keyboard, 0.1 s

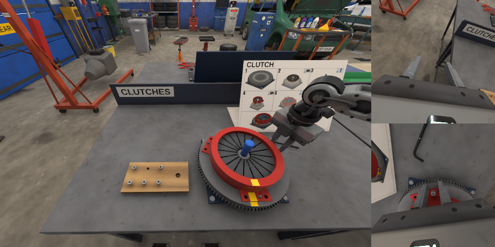R 321 364 271, 0 100 0, 41 0 -91, 26. L -530 210 223, -6 64 76, 100 0 8, 60. Base. Head 0 44. Camera 439, 0 69 72, 100 0 0

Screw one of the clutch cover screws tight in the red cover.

R> f1
